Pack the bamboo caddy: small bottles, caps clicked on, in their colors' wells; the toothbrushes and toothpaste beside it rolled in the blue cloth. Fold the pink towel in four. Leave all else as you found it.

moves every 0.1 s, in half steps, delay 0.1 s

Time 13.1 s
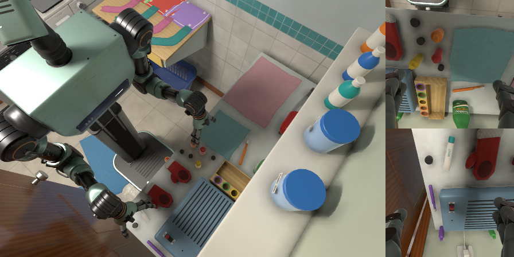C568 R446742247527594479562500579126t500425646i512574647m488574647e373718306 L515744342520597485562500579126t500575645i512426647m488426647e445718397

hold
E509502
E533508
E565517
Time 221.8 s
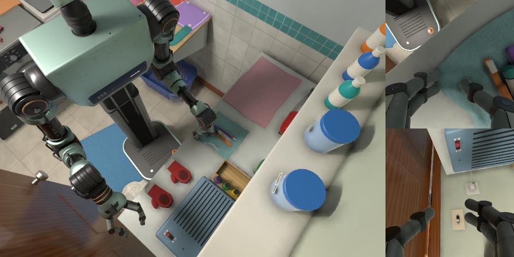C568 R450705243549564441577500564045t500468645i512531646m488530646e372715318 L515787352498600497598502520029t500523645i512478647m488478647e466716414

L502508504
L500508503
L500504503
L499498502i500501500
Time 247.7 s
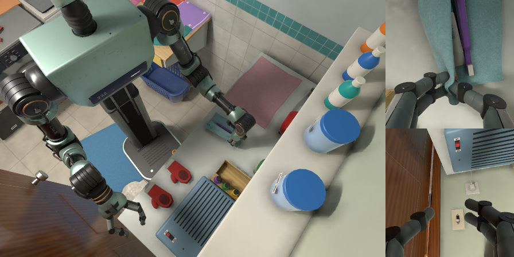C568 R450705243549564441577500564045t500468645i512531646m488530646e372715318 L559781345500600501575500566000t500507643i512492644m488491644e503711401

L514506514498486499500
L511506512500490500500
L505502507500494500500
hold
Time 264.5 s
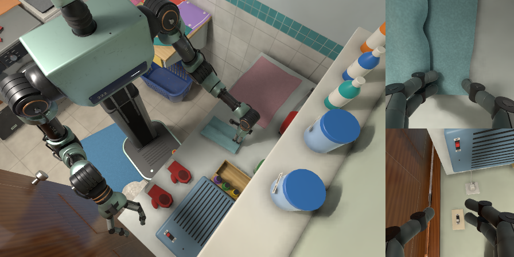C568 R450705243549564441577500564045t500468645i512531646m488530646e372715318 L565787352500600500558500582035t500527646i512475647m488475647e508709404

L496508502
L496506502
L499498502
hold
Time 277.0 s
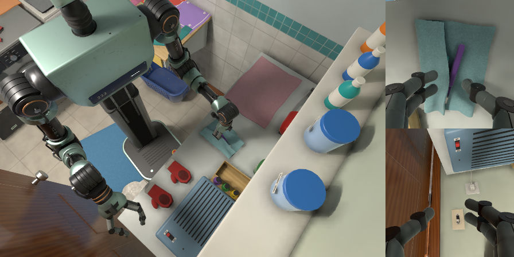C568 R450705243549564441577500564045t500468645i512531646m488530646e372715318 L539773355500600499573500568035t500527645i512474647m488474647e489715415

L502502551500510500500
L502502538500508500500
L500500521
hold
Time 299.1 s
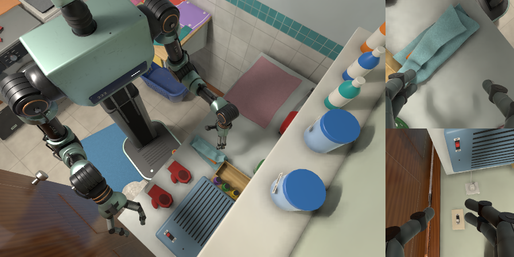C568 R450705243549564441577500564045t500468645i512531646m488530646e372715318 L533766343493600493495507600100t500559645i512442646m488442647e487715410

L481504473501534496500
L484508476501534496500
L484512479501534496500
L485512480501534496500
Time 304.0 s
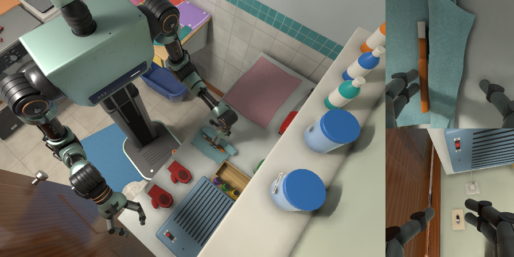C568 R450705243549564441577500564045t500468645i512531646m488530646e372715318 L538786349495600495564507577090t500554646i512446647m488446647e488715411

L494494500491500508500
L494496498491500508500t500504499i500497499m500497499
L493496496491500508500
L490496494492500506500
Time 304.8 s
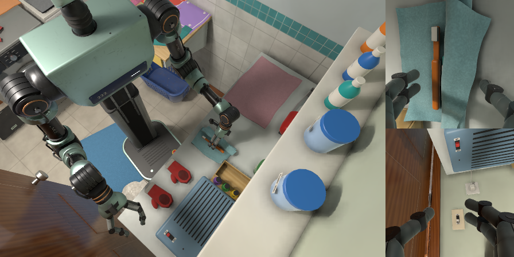C568 R450705243549564441577500564045t500468645i512531646m488530646e372715318 L534785345486597483562522575090t500554645i512447646m488447647e490715414

L489468491
L491464492501500498500
L486470488503500497500
L483476483504500495500
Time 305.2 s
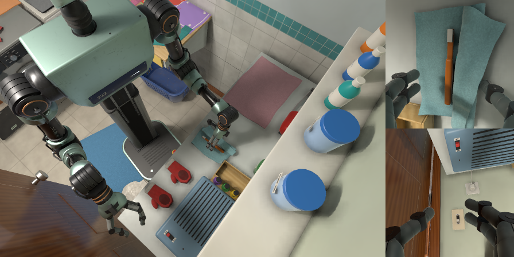C568 R450705243549564441577500564045t500468645i512531646m488530646e372715318 L531780342485597482562523575090t500554645i512447646m488447647e488715413

L481484479505500497500
L479490475504500498500
L478496474503500497500
L478498476503500497500
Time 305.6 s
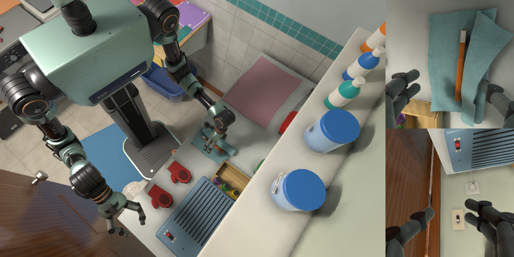C568 R450705243549564441577500564045t500468645i512531646m488530646e372715318 L528776338487598485563520575090t500554645i512447646m488447647e484716408

L478498476503500497500
L478502476
L478508476
L478508476
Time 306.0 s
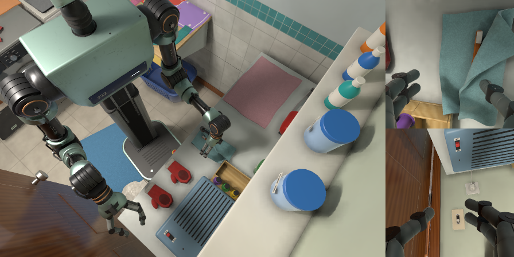C568 R450705243549564441577500564045t500468645i512531646m488530646e372715318 L523776332489599486563517576090t500554645i512447647m488447647e478716401

L480508478
L480508480499500502500
L483506483
L488504487499500502500
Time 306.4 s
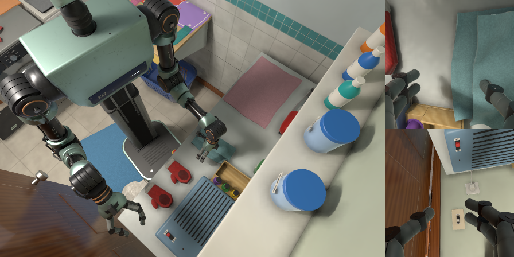C568 R450705243549564441577500564045t500468645i512531646m488530646e372715318 L519779327489598486563518576090t500554645i512447647m488447647e474716396

L489500491
hold
L497500500
L499500502
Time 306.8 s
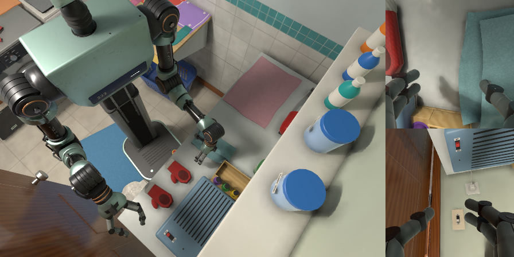C568 R450705243549564441577500564045t500468645i512531646m488530646e372715318 L517779325488598486563518575090t500554645i512447647m488447647e473715394

hold
L500498503m500499500
L505498507501500498500
L508498512503500497500t500501500i500499500
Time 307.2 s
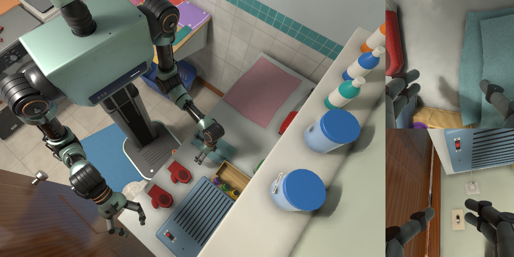C568 R450705243549564441577500564045t500468645i512531646m488530646e372715318 L517779325488598486563518576090t500554645i512447646m488447647e473715394

L511498517504500495500m500499500
L513498522508502494500t500502500i500498500m500498500
L516498524509502492500t500502500i500498500
L516498524508500494500t500503500i500497500m500497500
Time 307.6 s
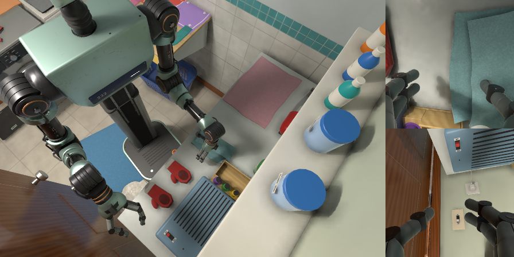C568 R450705243549564441577500564045t500468645i512531646m488530646e372715318 L519779328492599490564513576092t500555645i512446647m488446647e474716395

L516498524508500494500t500502500i500498500m500498500
L515498523508502494500t500502500i500498500m500498500
L515500523509502492500
L516500521509502492500t500502500i500498500m500498500
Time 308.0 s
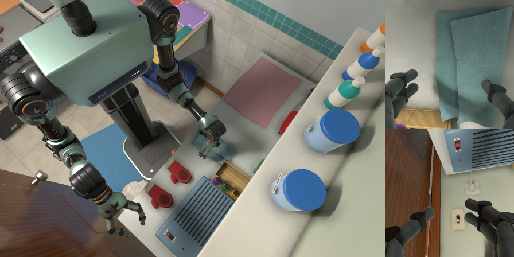C568 R450705243549564441577500564045t500468645i512531646m488530646e372715318 L523779333497600496565505576097t500558645i512444647m488444647e474716397

L515504520508502494500i500498500
L515506520508502494500t500503500i500497500m500497500
L516510521508502494500t500502500
L517512520508502494500t500502500i500498500m500498500
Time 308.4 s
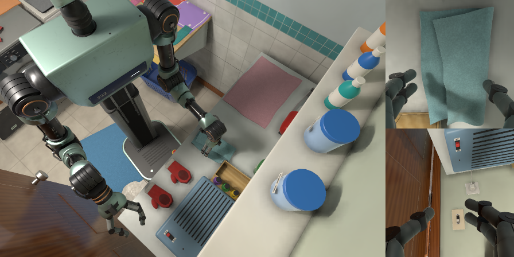C568 R450705243549564441577500564045t500468645i512531646m488530646e372715318 L527781338502600503566497575101t500560646i512441647m488441647e475716397

L516514518506504492500
L514514517506504492500i500499500
L513514519507504495500
L516512518
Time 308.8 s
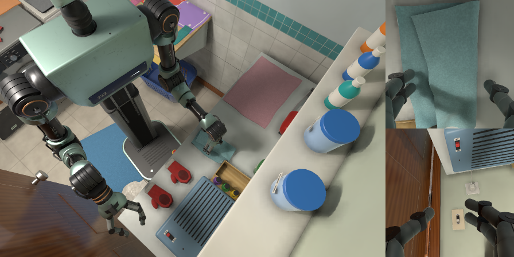C568 R450705243549564441577500564045t500468645i512531646m488530646e372715318 L531784341507599508568490573104t500561646i512440647m488440647e476716398

L519506521
L522500524
L521498525
L521498528
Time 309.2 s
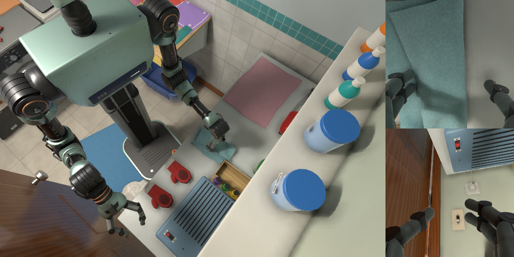C568 R450705243549564441577500564045t500468645i512531646m488530646e372715318 L535785346507599509568489572104t500561646i512440647m488440647e479716400

L519498527
L521500525
L523500525
L523498525
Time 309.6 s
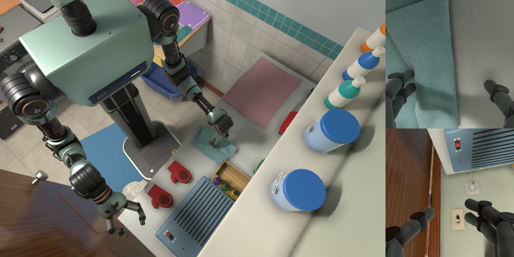C568 R450705243549564441577500564045t500468645i512531646m488530646e372715318 L539785351507599509568489572104t500561646i512439647m488440647e483716405

L520498522
L516498518
L511498515
L508498512
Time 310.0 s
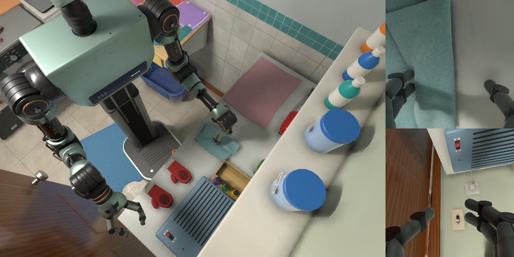C568 R450705243549564441577500564045t500468645i512531646m488530646e372715318 L544785355507599509568489572104t500561646i512439647m488440647e487715409

L504498508
hold
hold
hold
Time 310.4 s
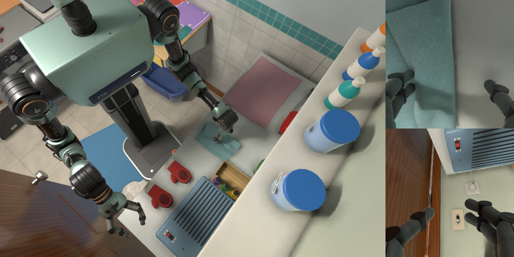C568 R450705243549564441577500564045t500468645i512531646m488530646e372715318 L545785356507599509568489572104t500561646i512439647m488440647e489715411

L502496501501502498500
L503492503
L503490505
L504490508
L507490511501500498500
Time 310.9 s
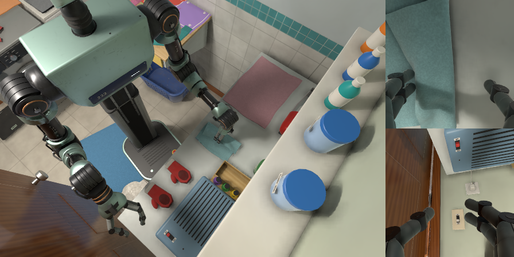C568 R450705243549564441577500564045t500468645i512531646m488530646e372715318 L545784357508599509569488572104t500561646i512439647m488440647e489715411

L510490513
L513492516
L515496520
L516498521
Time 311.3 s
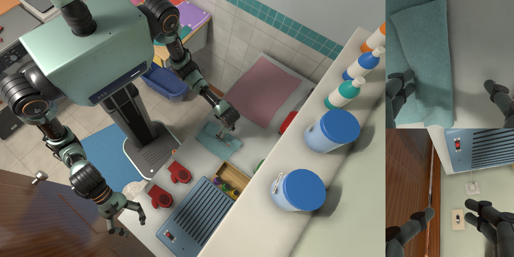C568 R450705243549564441577500564045t500468645i512531646m488530646e372715318 L548782359508599510569487571104t500561646i512439647m488440647e491715413

L515496520
L510494516
L504492508
L499488502
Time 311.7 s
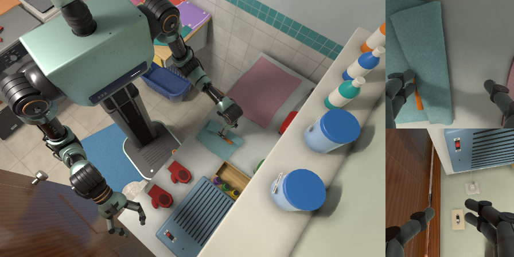C568 R450705243549564441577500564045t500468645i512531646m488530646e372715318 L551782363508599510569487571104t500561646i512439647m488440647e493714416

L496484499
L492486494
L489494488
L483498483
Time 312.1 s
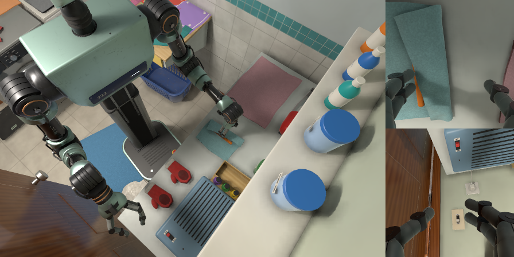C568 R450705243549564441577500564045t500468645i512531646m488530646e372715318 L550780363508599510569487571104t500561646i512439647m488440647e493714417

L480500483
L483498486
L486498488
L492500494
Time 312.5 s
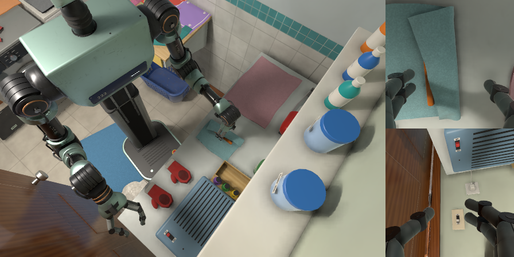C568 R450705243549564441577500564045t500468645i512531646m488530646e372715318 L547780359508599510569487572104t500561646i512439647m488440647e490715413

hold
L499498502
hold
Lt500499500
L496496502499500502500t500495500i500503500m500503500
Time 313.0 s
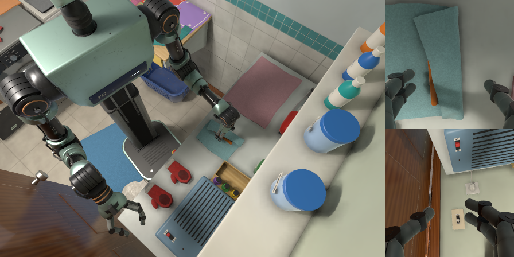C568 R450705243549564441577500564045t500468645i512531646m488530646e372715318 L546780358508599510569487571104t500561646i512439647m488440647e489715412

L492492501t500496500
L490490499497500500500t500495501i500504501m500503501
L487490500496498502500t500488501i500510501m500509501
L484490500t500498500i500505500m500504500
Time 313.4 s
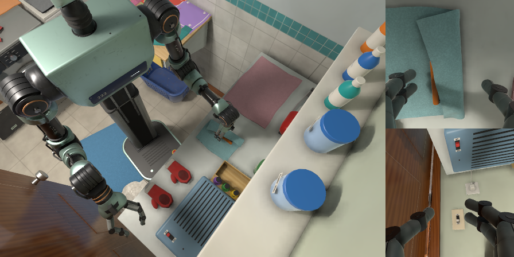C568 R450705243549564441577500564045t500468645i512531646m488530646e372715318 L545779358508599509569488572098t500557646i512442647m488442647e489715413

L482490500499500502500
L477492499497500503500t500503499i500502499m500502499
L477494499t500496499i500504499m500503499
L477494499497498503500t500498500i500504500m500504500
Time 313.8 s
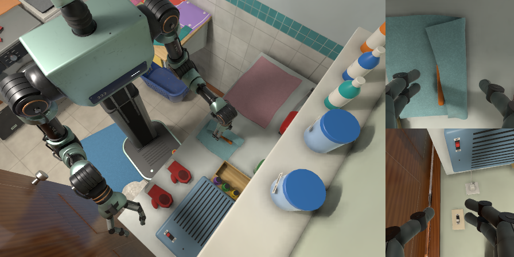C568 R450705243549564441577500564045t500468645i512531646m488530646e372715318 L541777357506600507568491572090t500554646i512448647m488447647e487715415

L476494501496498502500t500496500i500505500m500505500
L473496501496498502500t500497500i500506500m500505500
L472498500497500503500t500493500m500505500
L472498500497500503500t500492500i500505500m500505500
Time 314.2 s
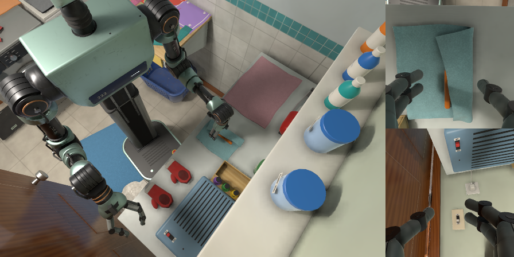C568 R450705243549564441577500564045t500468645i512531646m488530646e372715318 L536776357504600505568494573080t500550646i512453647m488452647e483716416

L469500500i500505500m500505500
L463502500497500503500t500493500i500505500m500505500
L459504499t500496500i500505500m500505500
L455506501496500502500t500496500i500505500m500505500
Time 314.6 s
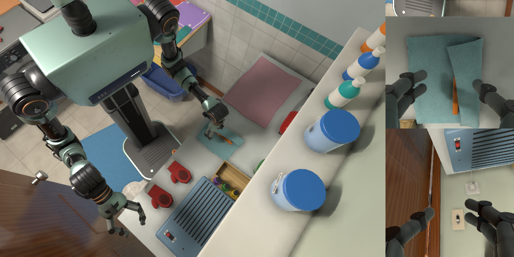C568 R450705243549564441577500564045t500468645i512531646m488530646e372715318 L529776357502600503568496573067t500542646i512459646m488458647e478716417

L455508501t500495500i500505500m500505500
L457510501499500502500t500495500i500505500m500505500
L462512499497500503500t500495500i500505500m500505500
L469514500t500495500i500505500m500505500
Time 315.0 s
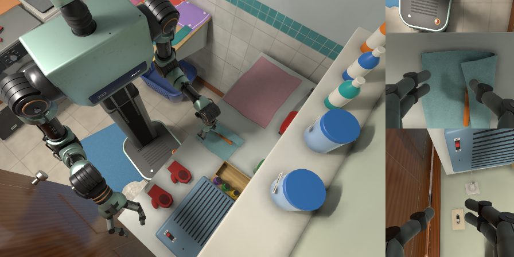C568 R450705243549564441577500564045t500468645i512531646m488530646e372715318 L520778357501600501568498574056t500537646i512464646m488463647e468716417

L476520501t500495500i500505500m500505500
L486526501t500495500i500505500m500505500
L490532502t500498500i500501500m500501500
L493522502t500492498i500506499m500507499
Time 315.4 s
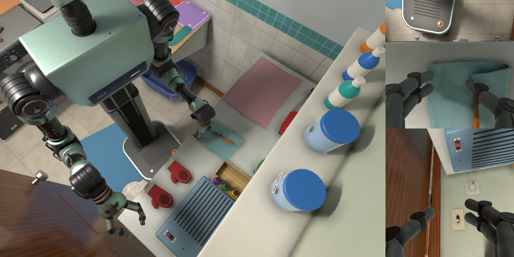C568 R450705243549564441577500564045t500468645i512531646m488530646e372715318 L515783356500600500568500573045t500531646i512470647m488468647e464715416

Lt500499500i500501500m500503500
Lt500494499i500505499m500505499
Lt500502501i500499501m500500501
L500498500m500499500
L503500497
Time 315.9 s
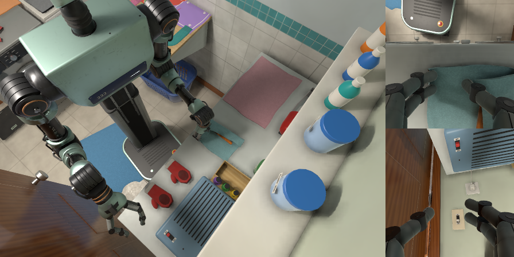C568 R450705243549564441577500564045t500468645i512531646m488530646e372715318 L514786356500600500568500574035t500526645i512474646m488473646e463715416

L505502494499500502500i500499500
L506502492
L506502492
L502500494
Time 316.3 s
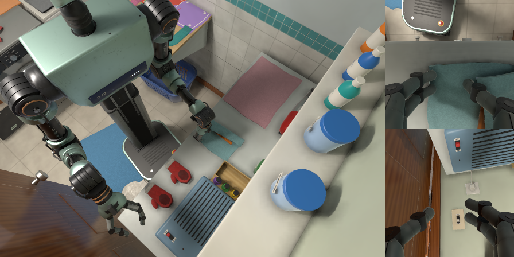C568 R450705243549564441577500564045t500468645i512531646m488530646e372715318 L515786355500600500568501573039t500528646i512472647m488472646e465716415

hold
L499498502
hold
hold
L499502502
